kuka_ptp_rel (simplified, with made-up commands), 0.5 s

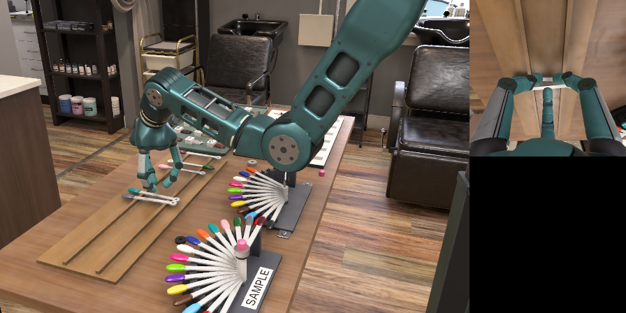R joints 17 22 89 -17 -74 -156, 531 -166 948, 0 0 -100, -75 67 0, 21, tips 0 -19 153, 16 9 152, -16 10 152. Torso joints 790. Base. Camera 208 641 1401, 16 -90 -42, -98 -18 0

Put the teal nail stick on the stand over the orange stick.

PTP_REL {A1 0.10, A2 -0.45, A3 -4.08, A4 -0.40, A5 4.35, A6 1.28}
GRIP(21.3)
